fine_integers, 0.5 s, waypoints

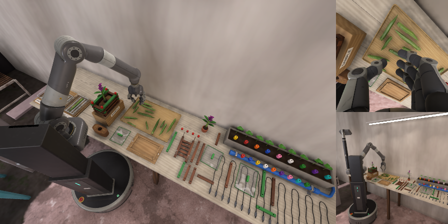R 397 -412 171, 0 1 -100, 3 -100 -1, 25, tips 0 -25 176, 30 24 178, 0 23 178, -30 23 178. Base. Camera -421 -517 1139, 57 -11 -81, -10 -99 6
39717,-41192,17090,-31354,-496,21,2491,0,-2536,17566,3035,2352,17815,0,2285,17810,-3034,2285,17816,0,0,0

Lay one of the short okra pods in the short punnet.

24474,-47905,6778,-31326,-2499,-4,2495,0,-2524,17558,3034,2280,17805,0,2295,17804,-3034,2295,17810,-1,0,-4
